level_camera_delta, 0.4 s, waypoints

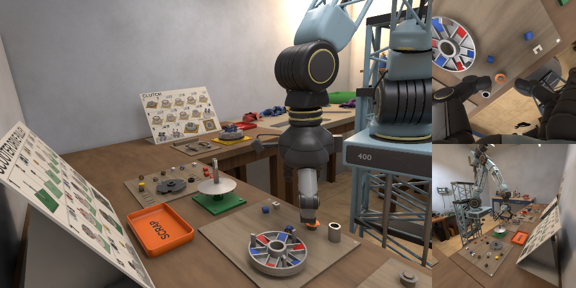R 159 278 476, 0 100 1, 24 -1 97, 44, tips 0 -36 159, 30 125 156, 0 31 160, -30 125 156. Base. Camera 321, -2 26 97, 100 9 0

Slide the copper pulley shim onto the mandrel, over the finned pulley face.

R512520491499500500500t500500500i500500501m500499500r500500501 B500500500
